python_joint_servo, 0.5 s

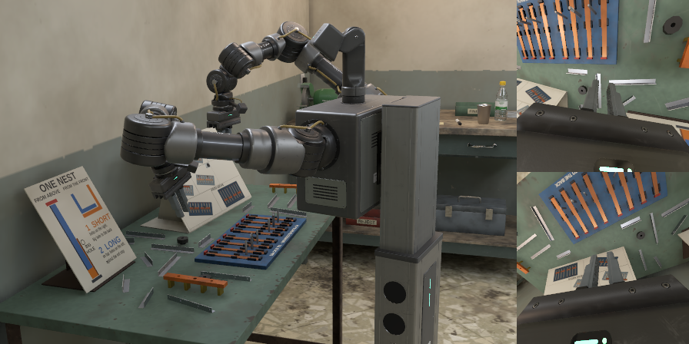R joints 131 -7 -106 89 -70 41 -172, 455 45 267, 0 0 -100, 0 100 0, 16. L joints 110 60 -100 123 -75 26 155, 416 304 150, -9 -33 -94, 2 94 -33, 16. Torso joints 701. Base. Camera -644 1525 655, 54 -81 -24, -84 -55 -3
right.servo_j([2.287, -0.115, -1.843, 1.556, -1.213, 0.716, -3.009])
right.gripper.move(0.016)
left.servo_j([1.927, 1.049, -1.743, 2.141, -1.317, 0.449, 2.704])
left.gripper.move(0.016)
torso.move(0.701)
base.move(0.000, 0.000, 0.000)

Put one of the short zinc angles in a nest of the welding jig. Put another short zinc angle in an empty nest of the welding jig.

right.servo_j([2.286, -0.116, -1.842, 1.556, -1.213, 0.715, -3.008])
left.servo_j([2.163, 0.899, -1.974, 2.172, -1.343, 0.398, 2.769])
